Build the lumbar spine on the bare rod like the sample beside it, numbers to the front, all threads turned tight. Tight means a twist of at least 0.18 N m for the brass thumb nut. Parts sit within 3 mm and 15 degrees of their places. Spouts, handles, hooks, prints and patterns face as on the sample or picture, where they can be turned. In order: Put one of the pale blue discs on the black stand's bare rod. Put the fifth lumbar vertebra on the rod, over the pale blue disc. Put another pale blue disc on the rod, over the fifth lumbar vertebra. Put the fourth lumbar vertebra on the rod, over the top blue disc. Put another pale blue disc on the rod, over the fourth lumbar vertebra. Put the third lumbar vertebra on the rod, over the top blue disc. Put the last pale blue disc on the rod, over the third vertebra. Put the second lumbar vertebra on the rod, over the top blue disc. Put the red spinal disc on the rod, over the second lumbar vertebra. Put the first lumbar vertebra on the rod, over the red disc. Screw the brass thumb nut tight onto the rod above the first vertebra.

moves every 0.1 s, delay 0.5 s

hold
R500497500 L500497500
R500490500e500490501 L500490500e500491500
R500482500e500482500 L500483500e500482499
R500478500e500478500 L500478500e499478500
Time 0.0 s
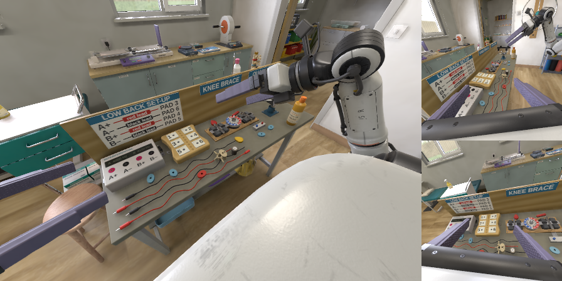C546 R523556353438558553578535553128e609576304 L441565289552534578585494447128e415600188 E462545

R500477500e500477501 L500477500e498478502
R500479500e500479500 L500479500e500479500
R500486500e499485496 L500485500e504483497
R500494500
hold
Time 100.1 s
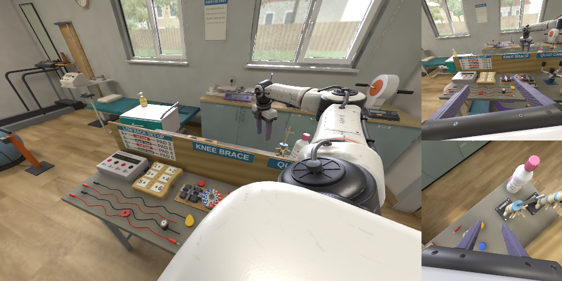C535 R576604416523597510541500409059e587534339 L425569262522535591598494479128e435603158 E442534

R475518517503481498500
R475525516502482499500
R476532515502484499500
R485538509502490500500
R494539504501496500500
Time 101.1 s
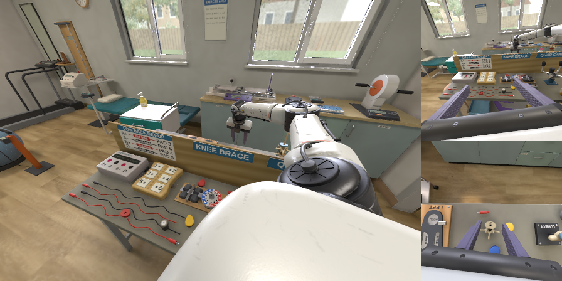C535 R549627434516594530589500454059e572546348 L425569261522535591598494479128e435603158 E442534

R500500500
hold
hold
R500504500
R500510501
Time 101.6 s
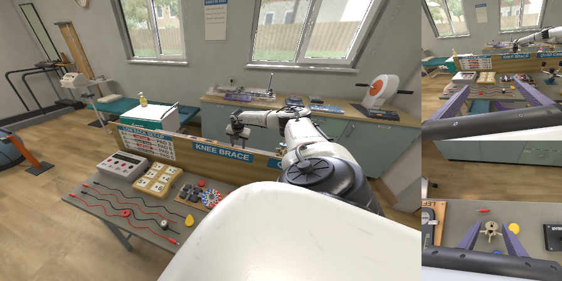C534 R549636434516594530589500455059e569549349 L425569262522534591598494479128e435603158 E442534

R500516501500501500500
R499519500
R500516500
R500510500
R500504500
R500502500
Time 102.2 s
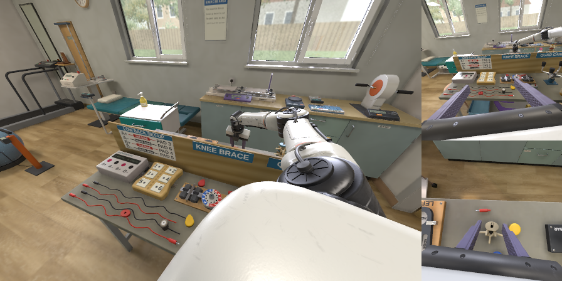C534 R549639434516594530589500454059e568550349 L425569262522534591598494479128e435603158 E442534

hold
R500500500500500500475
hold
hold
hold
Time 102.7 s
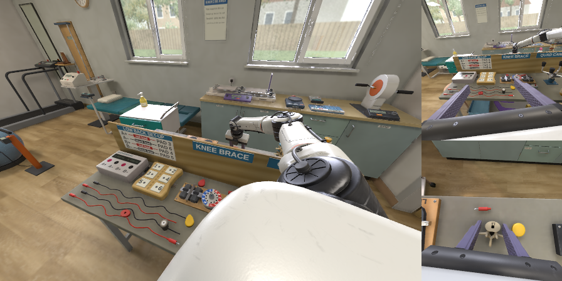C534 R549645434516594530589500454059e566554350 L425569262522534591598494479128e435603158 E442534

hold
hold
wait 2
R500500500500500500504
hold
hold
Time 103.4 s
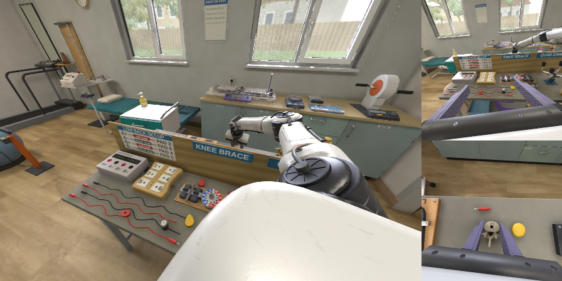C535 R549645434516594530589500454042e566554350 L425569262522534591598494479128e435603158 E442534

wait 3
R500493500
R501485499
R505473496
R510462493500499500500
R517458488
R521458484499498501500
R523459483
R525459482500498500500e530474479
R525460481500498500500
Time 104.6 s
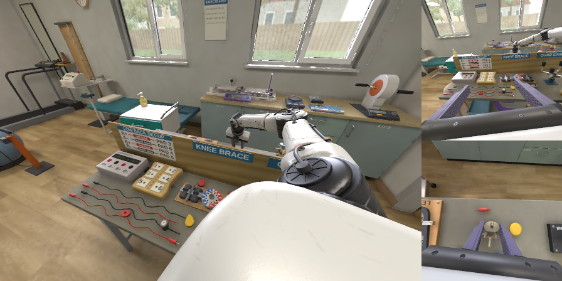C535 R550639433516594530589500454042e569550349 L425569261522535591598494479128e435603158 E442534

R526461481499498500500
R526461481499498500500
R526462481499498500500
R526462481499498500500
R527462481500498500500
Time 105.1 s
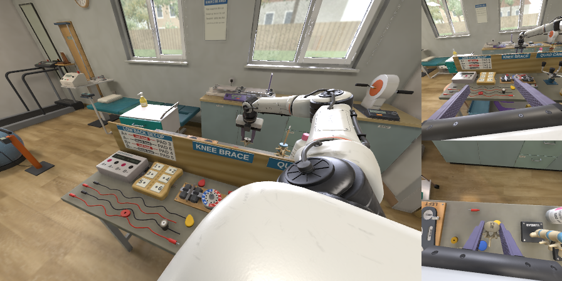C535 R561615425515594532590500457042e586534340 L425569262522534591598494479128e435603158 E442534

R528462481500498500500
R529463481499498500500e514491474
R531466481499498500500e513494474
R532470481500498500500e512494474
R531478483
